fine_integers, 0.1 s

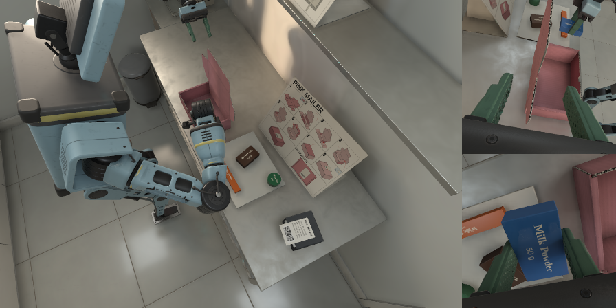R 407 -161 120, 13 -1 -99, 8 100 0, 50. L 531 209 304, -3 -81 -58, -100 2 2, 60. Base. Camera 235 -677 1071, 19 39 -90, 90 -44 0
40738,-16137,11989,1157,30126,-85,5027,53102,20910,30352,16382,-16493,8175,6039,0,0,0

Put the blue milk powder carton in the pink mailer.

41722,-11128,11863,732,30103,53,4033,53098,20926,30342,16378,-16485,8182,6039,-14,10,2
